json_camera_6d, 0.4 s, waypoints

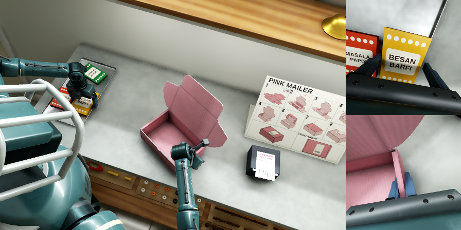R 94 177 1266, 31 21 93, 67 65 -37, 10. L -406 -62 1392, -8 54 84, 94 31 -11, 101. Base. Camera 1186, 7 -54 -84
{"right": {"position": [0.094, 0.177, 1.266], "rotation": [0.677, -0.734, -0.063, 0.669, 0.648, -0.365], "gripper": 0.010}, "left": {"position": [-0.406, -0.062, 1.392], "rotation": [0.318, -0.782, 0.535, 0.945, 0.307, -0.113], "gripper": 0.101}, "base": [0.000, 0.000, 0.000]}

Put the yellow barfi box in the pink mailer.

{"right": {"position": [0.094, 0.177, 1.265], "rotation": [0.675, -0.735, -0.065, 0.669, 0.647, -0.367], "gripper": 0.009}, "left": {"position": [-0.406, -0.059, 1.396], "rotation": [0.318, -0.783, 0.535, 0.945, 0.307, -0.113], "gripper": 0.101}, "base": [0.000, 0.000, 0.000]}
